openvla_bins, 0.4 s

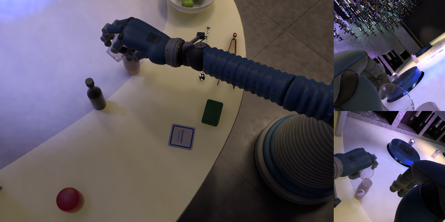R 147 -430 926, -1 41 91, -100 -3 1, 154, tips 26 -17 196, 37 167 199, 7 168 200, -22 168 194. L -161 -223 1070, -62 15 77, 69 58 44, 67, tips 26 -27 198, 42 -122 200, 12 -118 199, -19 -69 90. Camera 1115, 1 -41 -91

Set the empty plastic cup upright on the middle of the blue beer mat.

128 128 128 128 128 128 255 128 128 128 128 128 128 128 128 128 128 128 128 148 165 126 169 155 102 88 128 128 128 128 128 128 128 128 128 128 128 128
